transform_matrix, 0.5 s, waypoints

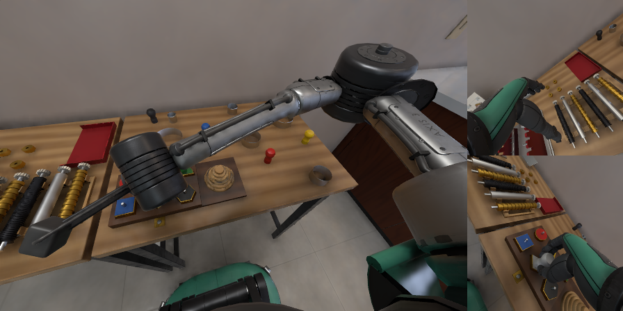R 363 94 61, 0 0 -100, 86 51 0, 15, tips 15 33 124, 24 63 125, 6 63 125, -10 43 56, -22 42 51. L 417 473 228, 0 0 -100, -100 0 0, 96, tips 15 12 123, 21 -106 124, 4 -106 125, -13 -107 122, -28 -104 102. Base. Camera 171 -23 396, 60 -21 -77, -26 -96 6
right matrix: -0.506 0.863 0.003 0.363 0.863 0.506 0.000 0.094 -0.002 0.002 -1.000 0.061; gripper: 0.015; thumb: 0.015 0.033 0.124; index: 0.024 0.063 0.125; middle: 0.006 0.063 0.125; ring: -0.010 0.043 0.056; little: -0.022 0.042 0.051
left matrix: 0.002 -1.000 0.002 0.417 -1.000 -0.002 -0.003 0.473 0.003 -0.002 -1.000 0.228; gripper: 0.096; thumb: 0.015 0.012 0.123; index: 0.021 -0.106 0.124; middle: 0.004 -0.106 0.125; ring: -0.013 -0.107 0.122; little: -0.028 -0.104 0.102
base: 0.000 0.000 0.000

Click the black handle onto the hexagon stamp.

right matrix: -0.505 0.863 0.003 0.363 0.863 0.505 0.000 0.094 -0.002 0.003 -1.000 0.061; gripper: 0.041; thumb: 0.015 0.019 0.124; index: 0.024 0.074 0.125; middle: 0.006 0.075 0.125; ring: -0.010 0.042 0.060; little: -0.022 0.041 0.055
